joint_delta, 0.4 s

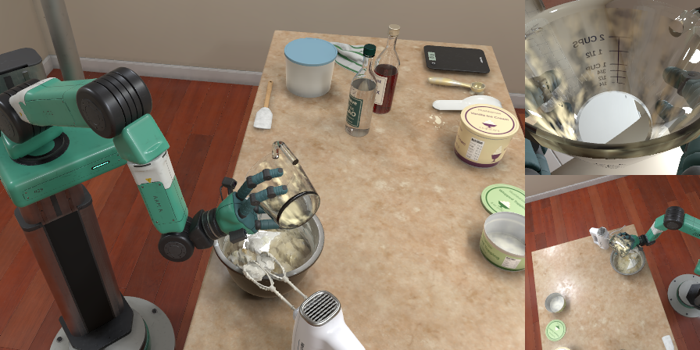R joints -16 59 106 -35 -106 25, 638 309 296, 51 72 48, -5 -53 85, 94, tips 18 -55 146, 18 55 147, -18 53 148, -18 -51 148. Torso joints 906. Camera 1159 -143 974, -59 44 -67, 59 80 0

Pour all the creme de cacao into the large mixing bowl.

R504482493457469417485t500534497i500451492m500453491r500546491
